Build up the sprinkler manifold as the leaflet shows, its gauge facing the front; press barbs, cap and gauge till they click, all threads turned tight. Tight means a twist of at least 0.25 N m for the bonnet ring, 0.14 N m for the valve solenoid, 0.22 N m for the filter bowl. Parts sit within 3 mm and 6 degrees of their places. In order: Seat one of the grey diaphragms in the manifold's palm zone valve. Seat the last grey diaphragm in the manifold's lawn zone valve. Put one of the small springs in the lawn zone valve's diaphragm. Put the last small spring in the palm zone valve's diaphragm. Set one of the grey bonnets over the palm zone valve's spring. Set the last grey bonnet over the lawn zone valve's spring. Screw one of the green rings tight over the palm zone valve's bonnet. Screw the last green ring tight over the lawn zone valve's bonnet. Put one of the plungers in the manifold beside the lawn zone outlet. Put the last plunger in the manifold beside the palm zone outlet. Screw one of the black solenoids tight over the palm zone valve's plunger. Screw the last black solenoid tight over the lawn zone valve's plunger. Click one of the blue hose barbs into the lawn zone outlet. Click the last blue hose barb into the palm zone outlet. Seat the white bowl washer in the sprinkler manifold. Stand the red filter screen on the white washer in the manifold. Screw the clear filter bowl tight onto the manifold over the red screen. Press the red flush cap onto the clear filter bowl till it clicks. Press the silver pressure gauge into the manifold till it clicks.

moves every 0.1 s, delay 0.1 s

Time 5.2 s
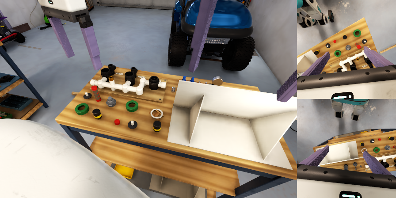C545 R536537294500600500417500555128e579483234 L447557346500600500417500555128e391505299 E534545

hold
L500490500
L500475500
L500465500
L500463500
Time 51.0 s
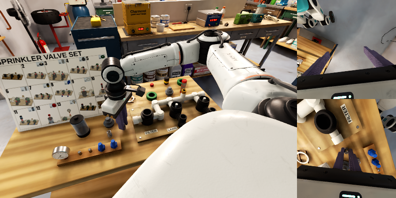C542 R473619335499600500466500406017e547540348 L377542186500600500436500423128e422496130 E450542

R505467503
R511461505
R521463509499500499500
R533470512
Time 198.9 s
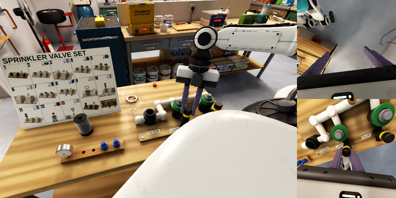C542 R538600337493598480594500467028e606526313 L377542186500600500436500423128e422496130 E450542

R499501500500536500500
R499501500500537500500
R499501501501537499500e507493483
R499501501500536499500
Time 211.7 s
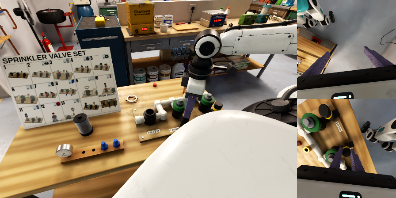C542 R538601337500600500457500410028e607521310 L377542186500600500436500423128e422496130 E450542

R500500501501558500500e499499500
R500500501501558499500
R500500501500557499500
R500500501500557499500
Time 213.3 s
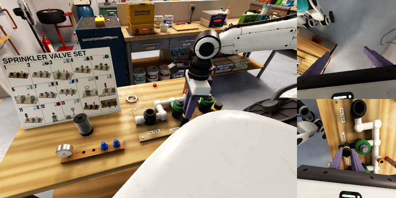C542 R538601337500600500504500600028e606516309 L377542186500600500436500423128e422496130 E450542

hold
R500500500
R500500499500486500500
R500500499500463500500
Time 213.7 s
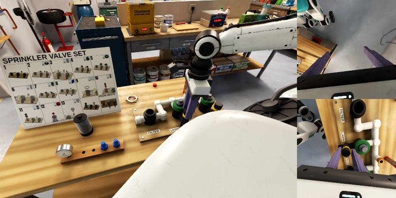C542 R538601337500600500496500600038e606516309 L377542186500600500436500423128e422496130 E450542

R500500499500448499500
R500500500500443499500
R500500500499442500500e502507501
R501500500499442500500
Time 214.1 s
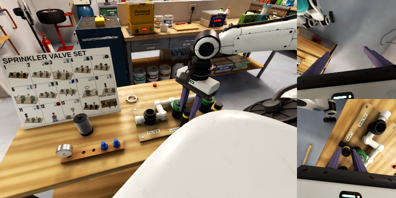C542 R538601337500600500430500572038e606517310 L377542186500600500436500423128e422496130 E450542

R500500500500442500500
R500500500500442500500
R500500500500442500500
R500500500500443500500e501507501
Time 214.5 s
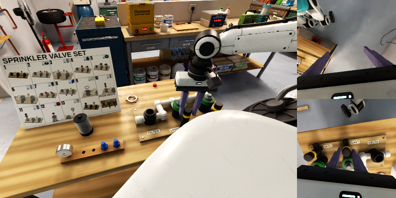C542 R538601337500600500400500491038e606519310 L377542186500600500436500423128e422496130 E450542

R500500500500443499500
R500500500500442499500
R500500500500442500500
R500500500500443500500
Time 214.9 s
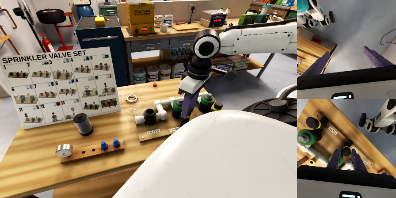C542 R538601337500600500444500417038e607521310 L377542186500600500436500423128e422496130 E450542

R500500500500443500500e501506501
R500500500500442500500
R501500500500442500500
R501500500500442500500
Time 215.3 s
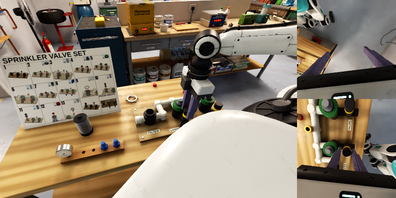C542 R538601337500600500528500404038e607522310 L377542186500600500436500423128e422496130 E450542

R500500500500442500500
R500500500500443500500e500505501
R500500500500443500500
R499500500500442500500
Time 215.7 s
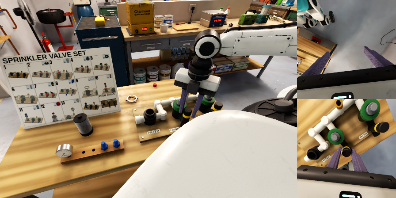C542 R538601337500600500592500461038e607523310 L377542186500600500436500423128e422496130 E450542

R500501500500442500500
R500500500500442500500
R500500500500443500500e502506500
R500500500500443500500
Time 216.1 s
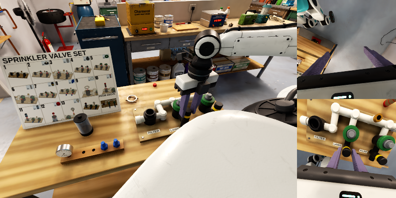C542 R538601337500600500588500547038e607524310 L377542186500600500436500423128e422496130 E450542

R500500500500455500500
R500500500500479500500
R500500500500495500500
hold
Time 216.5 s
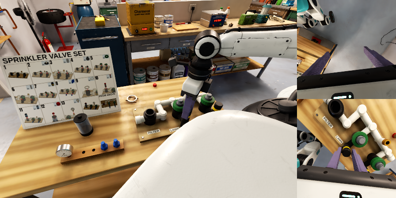C542 R538601337500600500553500585038e608525310 L377542186500600500436500423128e422496130 E450542

hold
R500500500500501500461
hold
hold
hold
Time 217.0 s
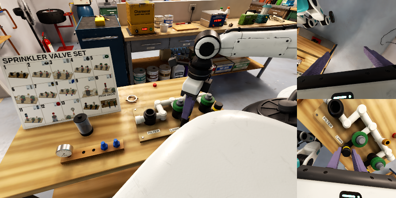C542 R538601337500600500554500584038e608525310 L377542186500600500436500423128e422496130 E450542

hold
hold
R500500500500513500500
R500500500500536500500
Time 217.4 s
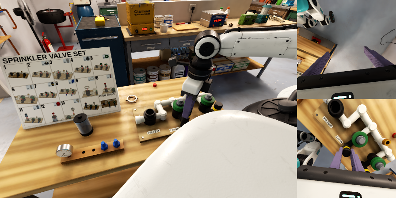C542 R538601337500600500560500580028e608525310 L377542186500600500436500423128e422496130 E450542

R500500500500552500500
R500500500500557500500e500499500
R500500500500558500500
R500500500500558500500
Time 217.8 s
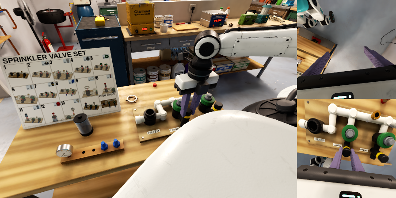C542 R538601337500600500600500508028e607524310 L377542186500600500436500423128e422496130 E450542

R500500500501558500500
R500500500501558500500e499499500
R500500500500558500500
R500500500500557500500
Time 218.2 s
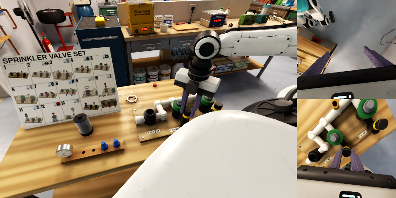C542 R538601337500600500577500436028e607523310 L377542186500600500436500423128e422496130 E450542

R500500500501558500500
R500500500500558500500e499499500
R500500501500558500500
R500500501501558500500
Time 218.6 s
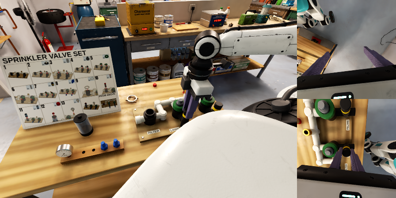C542 R538601337500600500499500400028e607522310 L377542186500600500436500423128e422496130 E450542

R500500501501558500500
R500500501500558500500e498498501
R500500501500557500500
R500500501501557500500
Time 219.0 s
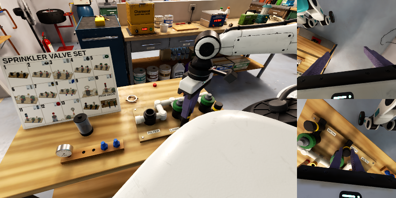C542 R538601337500600500416500446028e607520310 L377542186500600500436500423128e422496130 E450542

R500500501500558500500e498500501
R500500501500558500500
R500500501500558500500
R500500501500558500500
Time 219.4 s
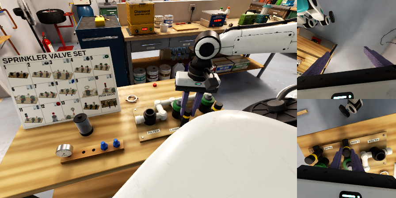C542 R538601337500600500405500532028e606518310 L377542186500600500436500423128e422496130 E450542

R500500501500558500500
R500500501500558500500e499497500
R500500501500558500500
R500500500500559500500
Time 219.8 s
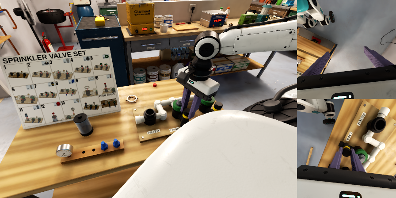C542 R538601337500600500453500588029e606517310 L377542186500600500436500423128e422496130 E450542

R500500501500547500500
R499500501500523500500
hold
hold
